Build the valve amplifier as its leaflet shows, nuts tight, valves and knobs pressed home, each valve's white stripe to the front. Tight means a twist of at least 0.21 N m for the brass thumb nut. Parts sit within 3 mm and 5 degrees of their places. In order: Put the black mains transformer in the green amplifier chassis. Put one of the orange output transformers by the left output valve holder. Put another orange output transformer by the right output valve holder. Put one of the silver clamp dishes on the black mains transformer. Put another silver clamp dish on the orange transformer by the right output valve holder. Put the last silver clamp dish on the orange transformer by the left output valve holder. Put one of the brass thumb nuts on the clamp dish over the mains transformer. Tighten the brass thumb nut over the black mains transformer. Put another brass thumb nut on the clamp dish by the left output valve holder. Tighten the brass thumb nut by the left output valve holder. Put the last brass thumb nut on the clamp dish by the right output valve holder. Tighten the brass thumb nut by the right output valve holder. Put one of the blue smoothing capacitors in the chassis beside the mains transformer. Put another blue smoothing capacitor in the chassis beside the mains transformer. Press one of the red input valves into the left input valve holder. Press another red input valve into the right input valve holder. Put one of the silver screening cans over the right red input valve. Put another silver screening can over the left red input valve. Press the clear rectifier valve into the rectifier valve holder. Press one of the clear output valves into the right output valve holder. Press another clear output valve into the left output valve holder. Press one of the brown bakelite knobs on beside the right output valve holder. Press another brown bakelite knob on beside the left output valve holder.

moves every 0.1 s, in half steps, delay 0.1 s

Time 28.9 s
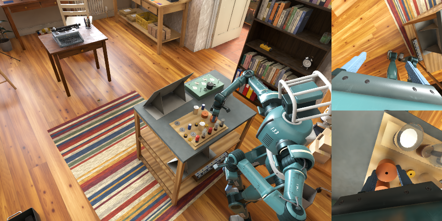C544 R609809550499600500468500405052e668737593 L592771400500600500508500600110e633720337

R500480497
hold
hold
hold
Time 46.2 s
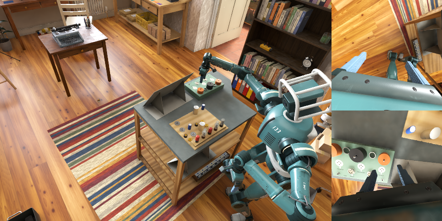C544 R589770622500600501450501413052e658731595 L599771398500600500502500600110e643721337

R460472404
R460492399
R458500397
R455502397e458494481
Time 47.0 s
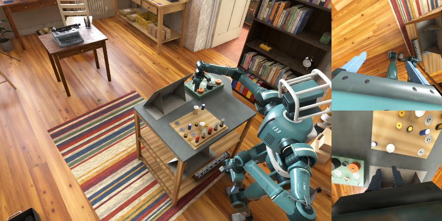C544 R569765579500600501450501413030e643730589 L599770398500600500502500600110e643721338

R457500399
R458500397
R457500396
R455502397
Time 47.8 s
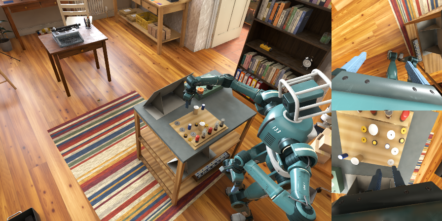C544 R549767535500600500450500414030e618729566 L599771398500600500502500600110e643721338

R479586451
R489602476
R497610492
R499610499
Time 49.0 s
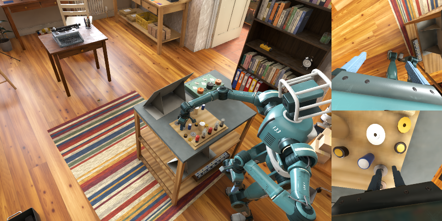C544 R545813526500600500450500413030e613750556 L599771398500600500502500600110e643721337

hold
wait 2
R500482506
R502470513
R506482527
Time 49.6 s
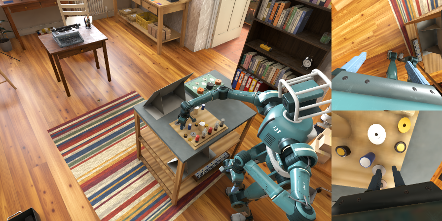C544 R545811527500600500450500413030e613749557 L599771398500600500502500600110e643721338

R508504539
R506514532
R504516517
hold
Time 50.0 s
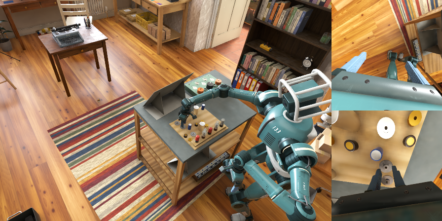C544 R547811533500600500450500413030e616748561 L599770398500600500502500600110e643721338

R500504503
hold
hold
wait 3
R501512499
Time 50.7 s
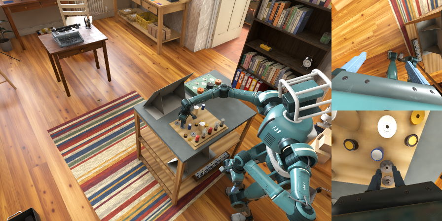C544 R547812533500600500450500413030e616749562 L599771398500600500502500600110e643721337

R503524497503500500500
R501524499
R499516499
R500510500
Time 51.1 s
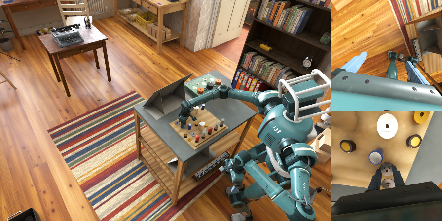C544 R547816533500600501450501413030e616750561 L599771398500600500502500600110e643721337

hold
hold
R500500500500500500482
hold
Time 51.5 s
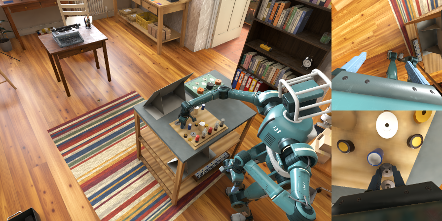C544 R547817533500600501450501413030e616751560 L599771398500600500502500600110e643721337

hold
hold
hold
hold
R500468500
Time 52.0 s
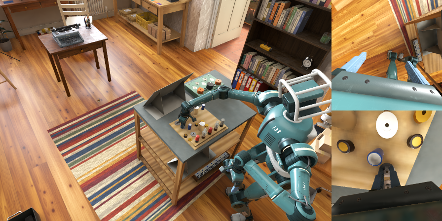C544 R547817533500600501450501413017e616751560 L599771398500600500502500600110e643721337

R501436501
R503410506
R509404511
R524408527
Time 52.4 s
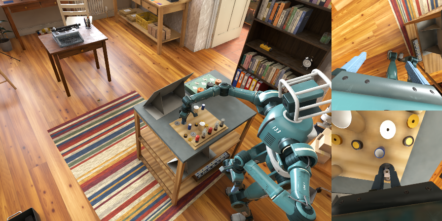C544 R548800534499600501450501413017e617744564 L599771398500600500502500600110e643721337

R542422543e535464553
R555446561e551474565
R564470572e561480569
R570486577e573492569
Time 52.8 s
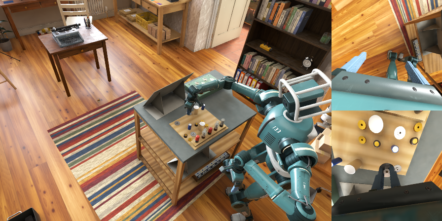C544 R558788544499600501450501413017e624738574 L599771398500600500502500600110e643720337

R572490576e574496561
R572492579
R569492579
R568490580
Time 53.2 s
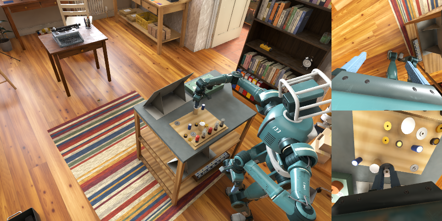C544 R574786561500600501450501413017e641737587 L599771398500600501502499600110e643721337

R566492582
R561492585
R555492588
R551490590
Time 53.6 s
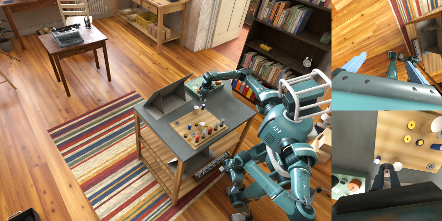C544 R589784581500600501450501413017e663734596 L599771398500600501502499600110e643720337

R548490592
R543492596
R540492596
R536490597
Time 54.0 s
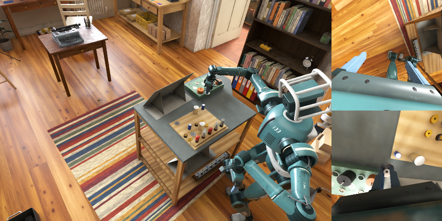C544 R599782598500600500450500413017e672733598 L599771398500600500502499600110e643720337

R532490599
R530492600500500500500
R530492600
R530492600
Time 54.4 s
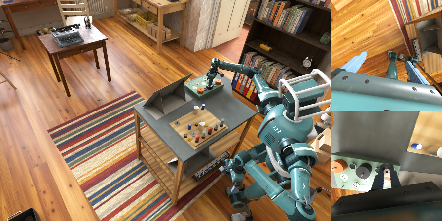C544 R606780620500600500450500413017e678732598 L599771398500600500502500600110e643720337

R529496596
R524512587
R518530570501500501500
R511538542
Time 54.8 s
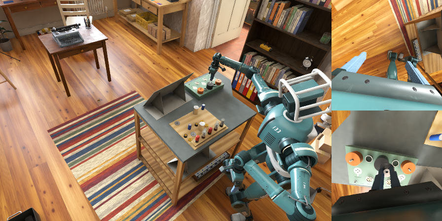C544 R614782641500600500450500413017e674733598 L599771398500600500502500600110e643720337

R504536514
R499522501500500500500
R499506499
hold
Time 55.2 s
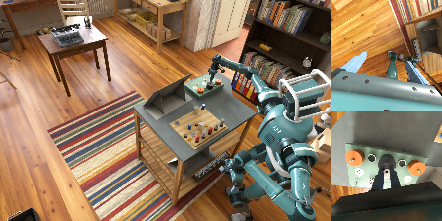C544 R614787643500600500450500413017e674733598 L599771398500600500502500600110e643720337

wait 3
R500500500
hold
hold
R499510499501500499500
R497518500
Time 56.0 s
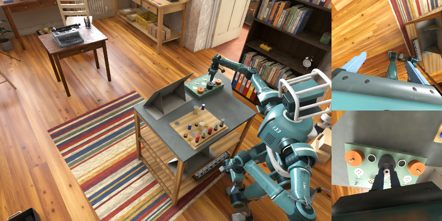C544 R614787643500600500450500413017e674733598 L599771398500600500502500600110e643720337

R497520500
R500518500
R500518500
R500516500
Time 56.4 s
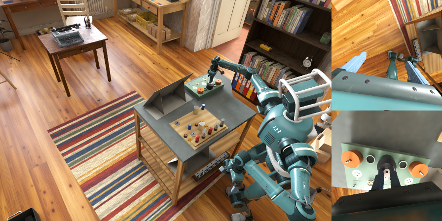C544 R614792643501600500450501413017e673734598 L599771398500600500502500600110e643720337

R501516501
R501514501
R500508500
hold
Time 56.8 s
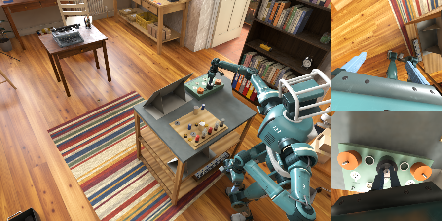C544 R614795643501600500450501413017e673734598 L599771398500600500502500600110e643720337

hold
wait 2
R500502500500500500510
R500502500500500500508
hold
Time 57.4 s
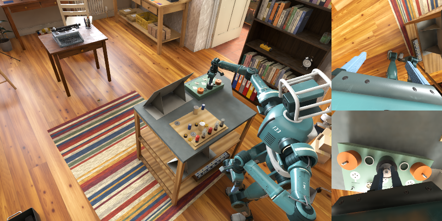C544 R614795643501600501450501413026e673734598 L599771398500600500502500600110e643720337

hold
hold
hold
R500468497
R499438489500500500505
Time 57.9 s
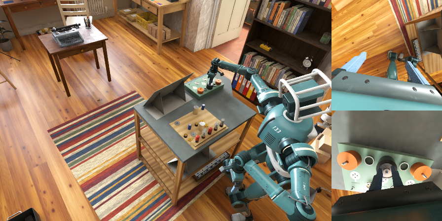C544 R614793643501600500450501413025e674734598 L599771398500600500502500600110e643721337

R494442456
R486466420
R485492400
R483508393
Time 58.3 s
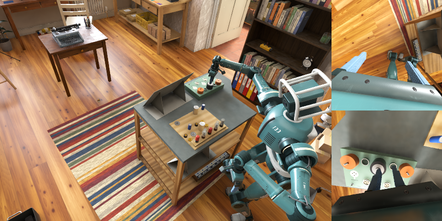C544 R611784631500600501450501413030e678732598 L599771398500600500502500600110e643720337

R482514389
R482516389
R482516389
R479516389
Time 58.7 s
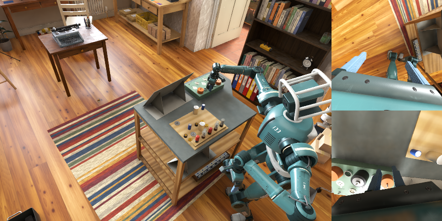C544 R607787608500600501450501413030e682731598 L599771398500600500502500600110e643720337

R472516391
R465516396
R455516400499500499500e436514493 Le501500501
R444516406
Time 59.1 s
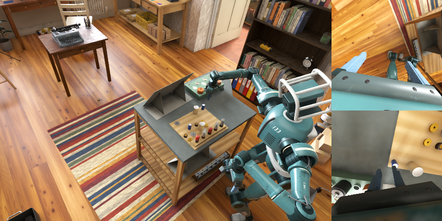C544 R600790585500600501450501413030e675733598 L599771398500600500502500600110e643720337

R431514413
R427518420
R416516429
R411514438
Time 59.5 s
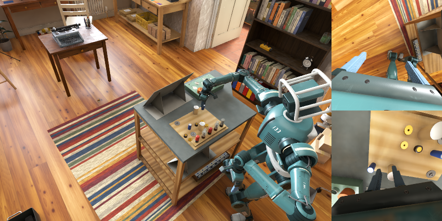C544 R582794565501600501450501413030e651738592 L599770398500600500502500600110e643720337

R405514444
R401514448
R400514450e413506432
R401516451e414502422
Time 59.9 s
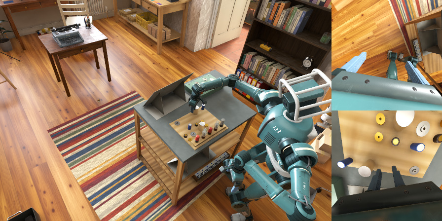C544 R560797554501600501450501413030e630741579 L599771398500600500502500600110e643720337

R401516451
R404520451499500501500
R420542460
R442562472
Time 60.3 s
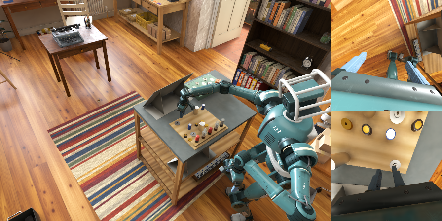C544 R540803544501600500450501413030e613743559 L599771398500600500502500600110e643720337

R468562487
R487546499
R499526504500500503500
hold
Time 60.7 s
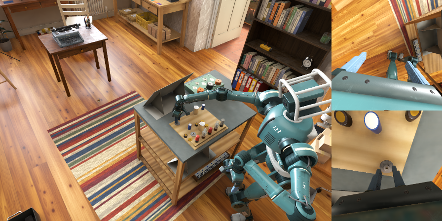C544 R536812542501600500450501413030e610746550 L599771398500600500502500600110e643720337

hold
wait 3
R500502500
hold
hold
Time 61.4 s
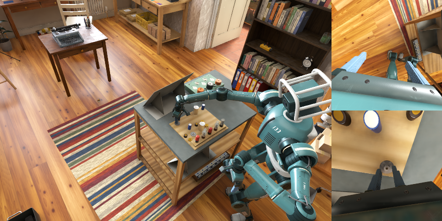C544 R536813542500600500450500413030e610747551 L599771398500600500502500600110e643720337

hold
R500510500
R500518500501500501500
R500520500
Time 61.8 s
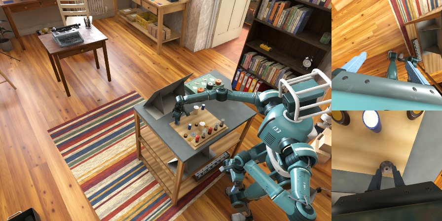C544 R536814542500600500450500413030e610747551 L599771398500600500502500600110e643720337

R500514500
R500508500
hold
hold
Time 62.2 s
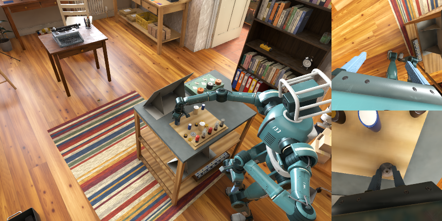C544 R536817542499600501450500413030e610749550 L599771398500600500502500600110e643720337

R499500499500500500482
hold
hold
hold
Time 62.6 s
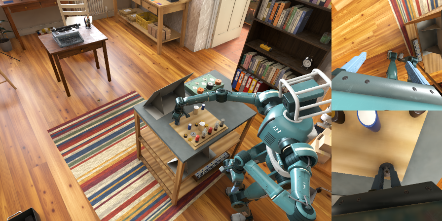C544 R536817542499600501450500413017e610749550 L599771398500600500502500600110e643720337

hold
hold
R501468501
R501434501
R500406500
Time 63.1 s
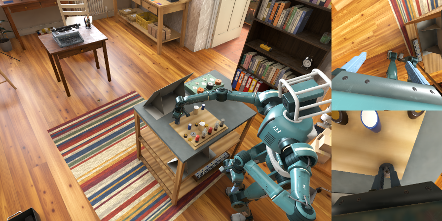C544 R536812542499600501450500413017e610748551 L599771398500600500502500600110e643720337

R500396500
R500392500
R501392501
R503394506
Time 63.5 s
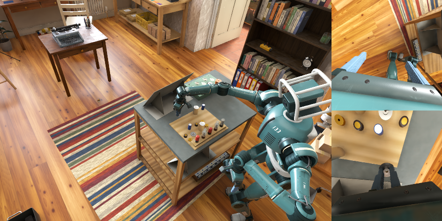C544 R536790542499600501450500414017e611738555 L599771398500600500502500600110e643720337

R508396512
R522410536
R535428559
R546456577500502500500
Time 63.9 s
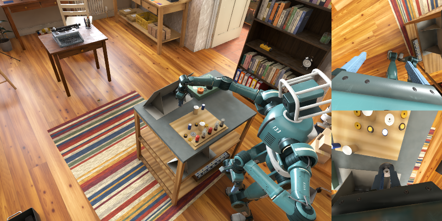C544 R540769548499600501450500414017e612728558 L599771398500600501502499600110e643720337

R554480587
R557494592499502499500
R556498594499504499500
R554500592
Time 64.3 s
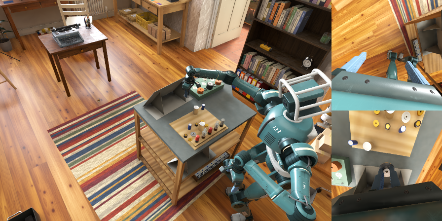C544 R552765566499600500448500415017e623727573 L599771398500600501502499600110e643720337

R555500591501502499500
R557500592501502499500
R557500592500504500500
R557500592
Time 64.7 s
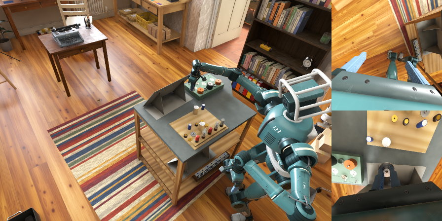C544 R566765588499600500446500416017e639728586 L599771398500600501502499600110e643720337

R554500592500502500500
R554500592500502500500
R555500591500504500500
R555506591
